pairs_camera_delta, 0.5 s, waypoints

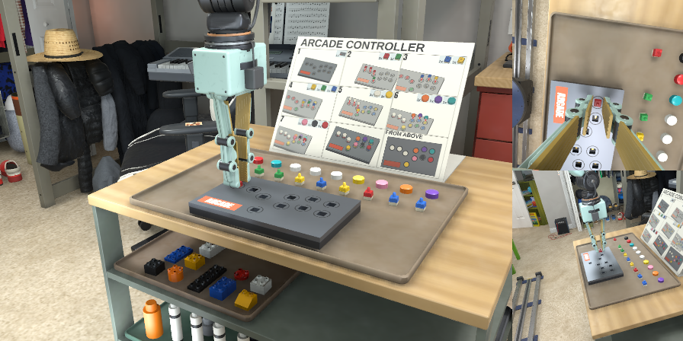R -38 3 988, 4 93 36, 56 -32 77, 22. Camera 418, -4 -93 -36

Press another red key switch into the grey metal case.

position x=-19 y=-50 z=+57 rotation rx=+0.1 ry=+0.0 rz=+0.2 grip=+5
